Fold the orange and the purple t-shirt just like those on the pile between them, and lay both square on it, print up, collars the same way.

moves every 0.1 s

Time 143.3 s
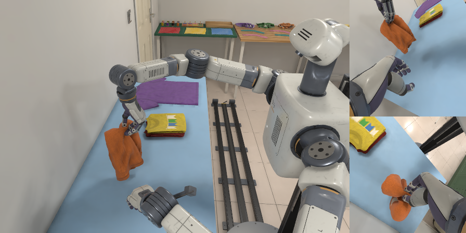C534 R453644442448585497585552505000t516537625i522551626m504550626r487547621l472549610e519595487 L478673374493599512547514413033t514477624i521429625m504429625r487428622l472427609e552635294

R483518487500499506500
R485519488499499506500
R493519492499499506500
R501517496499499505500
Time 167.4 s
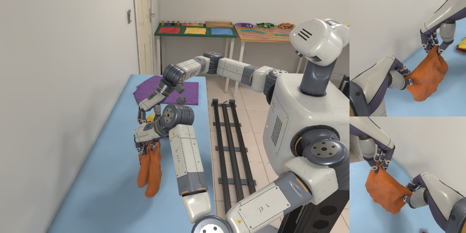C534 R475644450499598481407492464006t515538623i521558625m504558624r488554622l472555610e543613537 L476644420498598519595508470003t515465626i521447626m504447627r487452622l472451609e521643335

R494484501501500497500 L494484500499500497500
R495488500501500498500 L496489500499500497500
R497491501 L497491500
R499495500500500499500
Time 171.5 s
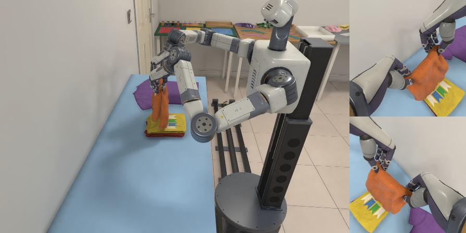C534 R480639550503598482407496464006t515538623i521558625m504558624r488554622l472555610e547610634 L481638520501598517596504471003t515465626i521447626m504447627r487452622l472451609e525639437

R499500498501500500500
hold
hold
hold
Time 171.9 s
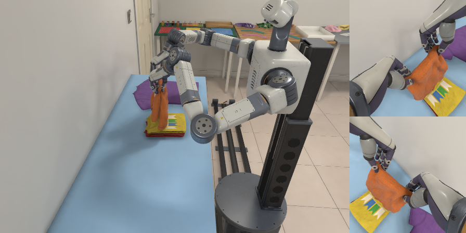C534 R480639549503598483407496464006t515538623i521558625m504558624r488554622l472555610e547610634 L481639518501598518596504471003t515465626i521447626m504447627r487452622l472451609e526639437

hold
hold
hold
hold
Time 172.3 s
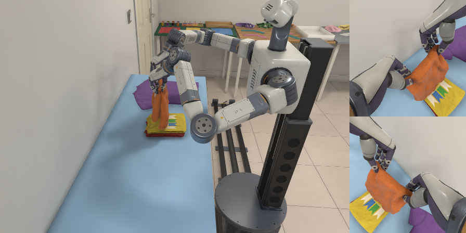C534 R479639549503598483407497464006t515538623i521558625m504558624r488554622l472555610e547610634 L481639519501598518596504471003t515465626i521447626m504447627r487452622l472451609e526639437

hold
hold
R500500500
hold
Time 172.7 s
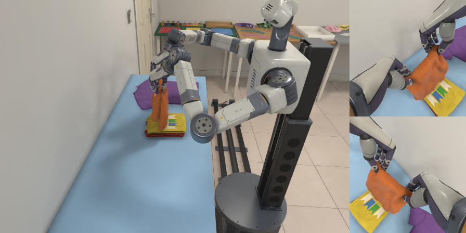C534 R479639549503598483407497464006t515538623i521558625m504558624r488554622l472555610e547610634 L481639519501598518596504471003t515465626i521447626m504447627r487452622l472451609e526639437

hold
hold
hold
L500500500
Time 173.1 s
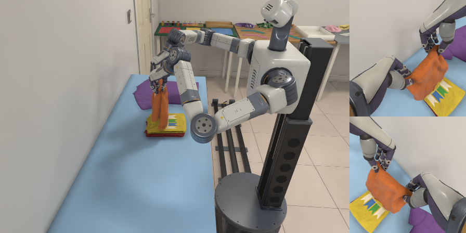C534 R480639549503598483407497464006t515538623i521558625m504558624r488554622l472555610e547610634 L481639519501598518596504471003t515465626i521447626m504447627r487452622l472451609e526639437

hold
hold
hold
hold
hold
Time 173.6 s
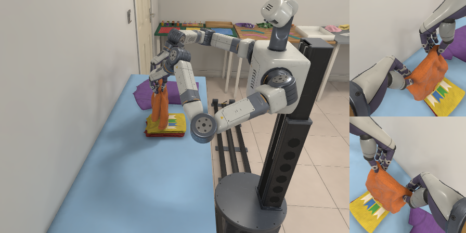C534 R479639549503598483407497464006t515538623i521558625m504558624r488554622l472555610e547610634 L481639519501598518596504471003t515465626i521447626m504447627r487452622l472451609e526639437

R496500501 L497500500
R492500501500500501500 L493500500500500501500
R488500501499500503500 L488500500501500503500
R486501502498501504500 L485501501501500504500
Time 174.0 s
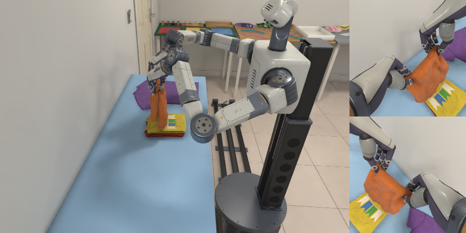C534 R476639549501598482407494464006t515538623i521558625m504558624r488554622l472555610e546610633 L477639519499598518595507471003t515465626i521447626m504447627r487452622l472451609e525639437

R483501502498501504500 L482502500501500504500
R481502502498500505500 L481502501501500505500
R482503502498500506500 L482503500502500506500
R484504502497500507500 L485504500502500507500
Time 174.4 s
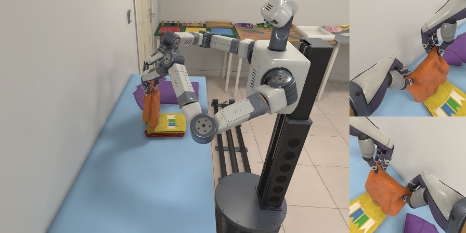C534 R468640550493598479408486464006t515538623i521558625m504558624r488554622l472555610e545613633 L470640519492598520595514471003t515465626i521447626m504447627r487452622l472451609e526640437

R487507502497500508500 L487508500502500508500
R489512502497501508500 L489512500503500508500
R491516501497501508500 L491517499503500508500
R494519500497500508500i500491497 L494519498502500508500
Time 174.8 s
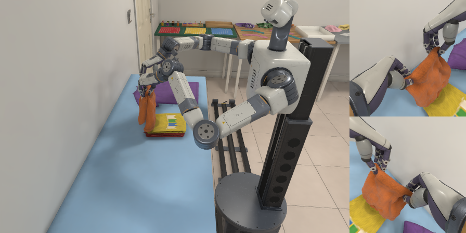C534 R463645550482595475410474466006t515538623i521558625m504558625r488554622l472555610e547617634 L465645520481595524592526471003t515465626i521446626m504447627r487452622l472451609e528645435

R501518499497500508500 L502518499502500508500
R509515499498500507500m501497499 L509515499502500507500
R516513499498500506500e513511511 L516513498501499507500
R520513499499500506500e514508512 L520512498501499506500
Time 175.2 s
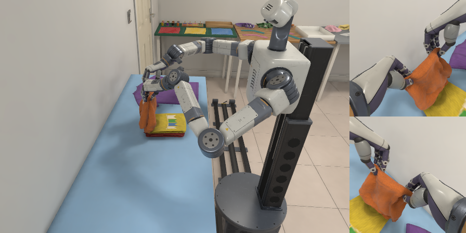C534 R467651550473592472413465467006t516538623i522558625m504559625r488554622l472555610e551623637 L469651519471592526589536472003t515465626i521446627m504447627r487452622l472451609e534651431

R521514499499501505500m500496499e514511511 L521513498501500505500
R520513499499501505500 L520514498501500505500
R518512499499500505500 L518513499500499505500
R518513499499500505500t501512496i499490497 L518514499500499505500
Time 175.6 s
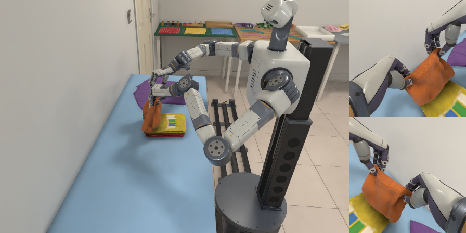C534 R475656549466590471415458468006t516538623i522558625m504558625r488554622l472555610e556628641 L476656518464590526587542473003t515465626i521446627m504447627r487452622l472451609e540658427

R517513500499500504500 L517513499500500504500
R516512499499500504500 L516512499501500504500e513508491
R513511499499500503500t501513496r500498499l500499500 L513510499501500503500m501509496
R511509499499500502500m500496498 L511508499500500502500
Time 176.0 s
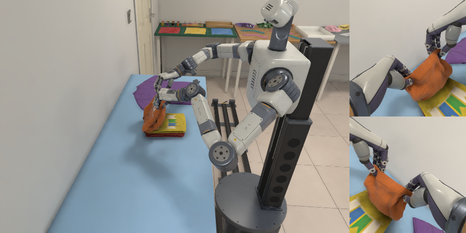C534 R481661549462587470418453468005t516538623i522558626m504558625r488554622l472554610e561634643 L482661518460587527584547474003t515465626i521446627m504447627r487452622l472451609e545661424

R508507500 L508507499500500502500
R505504501500500501500i499489496m500495498r500498500 L506505500
R503502500
hold
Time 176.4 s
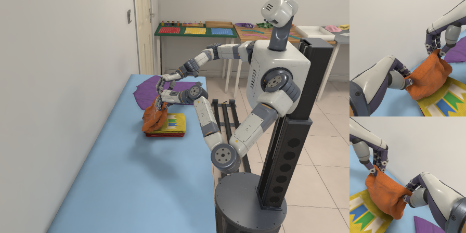C534 R483663549460587470418452468005t516538624i522558626m504558625r487553622l472554609e563636644 L484663518458587527583549474003t515465626i521446627m504447627r487452622l472451609e547663423

hold
hold
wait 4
R503503500499501502500 L503503499500500501500
R507506500499501503500 L507507499500500503500
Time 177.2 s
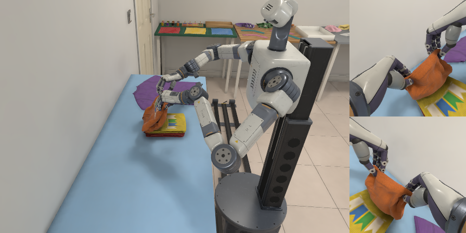C534 R484663549459586469419451469005t516538624i522558626m504558625r487553622l472554609e563636644 L485663518458586527583549474003t515465626i521446627m504447627r487452622l472451609e547664423

R512511500499501504500 L512511500501499504500
R515513500499500505500 L514513500501499505500
R516516500499500505500 L516516500500499505500
R515516500500501505500 L516516500500499505500
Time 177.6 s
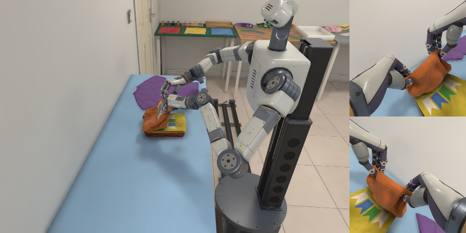C534 R489669549453583469422445470005t516538624i522558626m504558625r487553622l472554609e569642645 L491669518451583527580555475003t515465626i521446627m504447627r487452622l472451609e554669422

R514516500500501505500 L515516500501499505500
R515516500499501505500 L515516500500500505500
R515517500499501505500e516514501 L515517499500500505500
R514517500499501505500 L514517500500499505500
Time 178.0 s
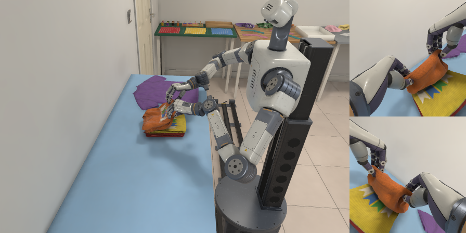C534 R494675549448580469425440472005t516538624i522558626m504558625r487553622l472554609e575649645 L496675518446580528576560476003t515465626i521446627m504447627r487452622l472451609e562674420

R514517500500501505500 L513518500500499505500
R514518500500501504500 L513518500500499505500e518509498
R513518500500501504500 L513518499500499504500e517508498
R513518500499501504500 L514518500500499504500e518508499
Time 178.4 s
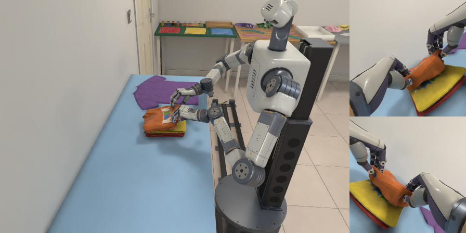C534 R500682549442576470429435473005t516538624i522558626m504558625r487553622l472554609e582655644 L501682518441576527572565477003t515465626i521446627m504447627r487452622l472451609e570678420

R513517500499501504500 L513517500500499504500
R512515500500501503500 L512515500500499503500
R510512500500501503500 L510512500500499502500
R508510500t501513495 L508510500500499502500
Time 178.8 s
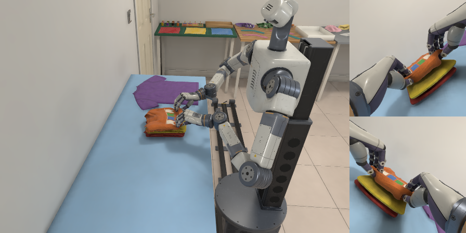C534 R505688548438573470432431474005t516538624i522558626m504558625r487553622l472554609e588660643 L506688518436573526569569478003t515465626i521446627m504447627r487451622l472451609e577681420

R506508500500500501500 L506508500
R504506500500500501500 L504506500500499501500
L502503500
hold
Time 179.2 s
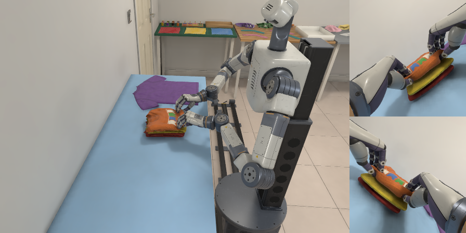C534 R506690548437572470433430474005t516538623i522558626m504558625r487553622l472554609e591661643 L508690518435572525569570479003t515464626i521446627m504447628r487451622l472451609e579682420

R500501500
hold
hold
L500501500
hold
hold
L500501500
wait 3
R500502500 L500503500
R500504500t500508498i499493498m500497499r500501499l500502500 L500505501t501483494i499509496m500506496r501499500l500498500
R500503499t500501500i499498499m500500499r500505499l500506500 Lt500495497i500499498m500497497r501493500l499492500
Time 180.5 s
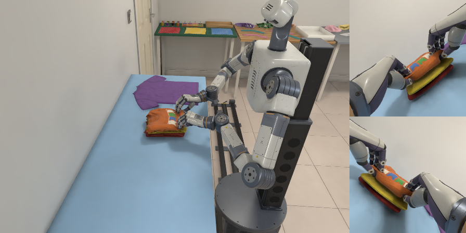C534 R506691548437572470433430474005t516538624i521558626m504558625r487554622l472554609e591662643 L508690518435572525569570479003t515464626i521445627m504446628r487450622l472450609e580682420

R499501499t499493501i499504499m500504500r500507499l500511500 L499503501t500498499i500499499m500497498r501494499l500491500
R499499499t499493500i500504499m500505500r500509500 Lt500506499i500493499m500492498r501490499l500489500
R500498499t499492500i500505499m500506500r500507500l501507500 L499500501t500506500r500490499l500493500
R502498499t500491500i500505500r500505500l501504500 L501499500t500511500i499491499m500491499r500490500l500492500
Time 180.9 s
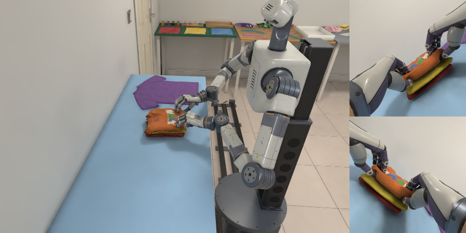C534 R506691548437572470433431475016t515532624i521563625m504563625r487563621l472565610e591662642 L508691518435572525569569479011t515465624i521438626m504438625r488439621l472438609e580682420

R503498500t500490500i500505500m500504500r500505500l500505500 L503498500t500511500m500495500l500493500
R505499500501500499500t500491501 L505498499499500499500t500513500i500496500m500496501r500496500l500494500
R507499500501500498500t500491501i500502500m500503500r500504500l500504500 L507499499499500498500t500513500i500498500m500498500r500497500l500495500
R509499500501500498500t500491501 L509499499499500498500t499512500m500498500
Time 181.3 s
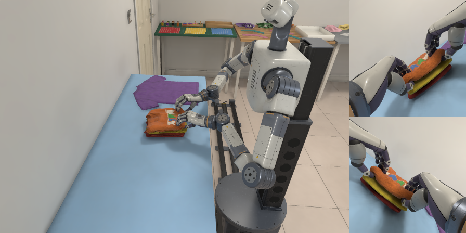C534 R508690548438573471432431474026t515527623i521568625m504567625r487568621l472570610e591661643 L509690518436572525569569479025t515473623i521432625m504433625r488433621l472431609e580682420

R511499500501500498500t500491501i500502500m500502500r500502500l500502500 L511500499499500497500t499511501i500498500m500498500r500497500l500497500
R511499500501500497500 L512499499499501496500t499510501e500498496
R511498499502500496500t500494501m500501500r500501500l500501500 L511499498499500496500t500507501m500499500e498498497
R509494499502500495500t500502500m500501500 L508494498499500495500t500497501i500499500m500499500e496498499
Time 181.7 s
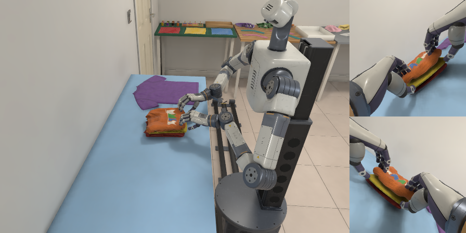C534 R513689548441576472429435473037t515517625i521570625m504570625r487570621l472572610e592660644 L514689517440576524573565477039t515484624i521430625m504430625r488429621l472428609e581682419

R507491500502500493500t500505500 L507491499498500493500t500493501
R504486500503500492500 L504486499497500492500
R501483500504500491500t500503500 L501483500497500491500
R497479500504500490500t500502500e476483502 L496479500497500490500
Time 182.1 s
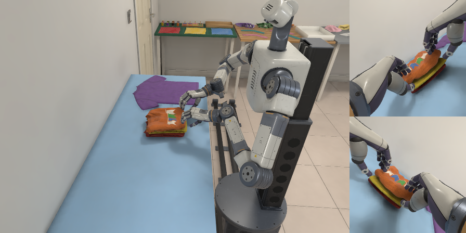C534 R515684548450583475423444471033t515522625i521570625m504570625r487571621l473572610e587656646 L517685516448583521579556476033t515478625i521430625m504430625r488429621l472428609e577681421

R494479499504500490500e474483501 L494479501497500490500
R496486499503500493500 L496486501498500493500t500499500
hold
hold
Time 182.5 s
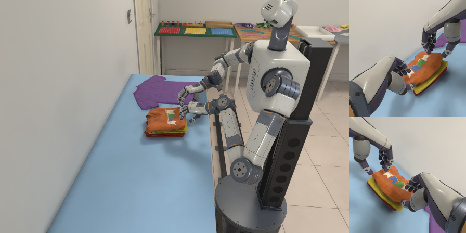C534 R514679548458588479417453469032t515523625i521570625m504570625r487571621l473572610e580651646 L515679517457588519584547474032t515477625i521430625m504430625r488429621l472428609e569681424

L500500500
hold
hold
hold
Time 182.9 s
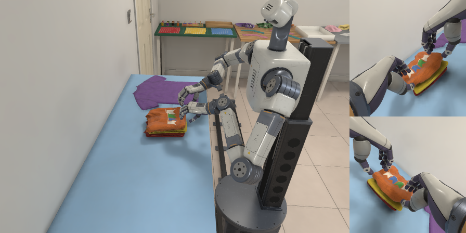C534 R514679548458588479417453469032t515523625i521570625m504570625r487571621l473572610e580651646 L515679517457588519584547474032t515477625i521430625m504430625r488429621l472428609e569681424

B500495500
B500487500
B500477500
B499468500
